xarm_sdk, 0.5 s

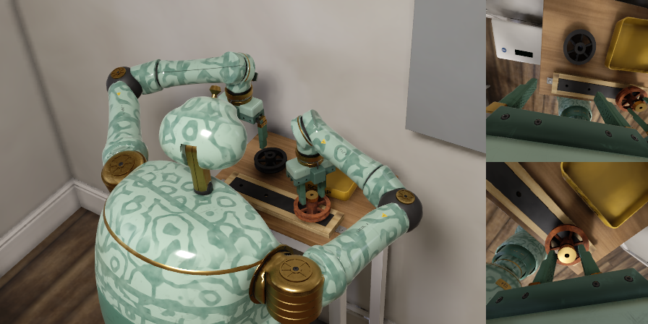R 465 27 85, 0 1 -100, 94 -35 0, 42. L 476 262 152, 0 -1 -100, 12 -99 1, 110. Base. Camera -486 -813 1294, 50 57 -65, 69 -71 -9
right.set_servo_cartesian([465.4, 27.2, 85.4, -179.9, -0.3, 69.3])
right.set_gripper_position(325)
left.set_servo_cartesian([476.0, 262.1, 151.7, 179.6, 0.1, 7.0])
left.set_gripper_position(850)
base.move(0.0, 0.0, 0.0)

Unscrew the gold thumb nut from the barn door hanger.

right.set_servo_cartesian([465.1, 27.0, 85.9, -179.9, -0.3, 72.4])
right.set_gripper_position(179)
